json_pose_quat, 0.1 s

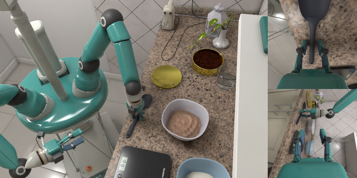R 448 8 169, -17 96 -21, -4 20 98, 48. L 397 289 15, 0 0 -100, 80 60 0, 34. Camera 960 66 989, -58 23 -78, 47 88 -9
{"right": {"position": [0.448, 0.008, 0.169], "rotation": [0.056, 0.069, -0.774, -0.627], "gripper": 0.048}, "left": {"position": [0.397, 0.289, 0.015], "rotation": [0.000, -0.448, -0.894, 0.000], "gripper": 0.034}}

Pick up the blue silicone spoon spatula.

{"right": {"position": [0.449, 0.008, 0.169]}, "left": {"position": [0.397, 0.288, 0.011], "rotation": [0.001, -0.449, -0.894, 0.001], "gripper": 0.024}}
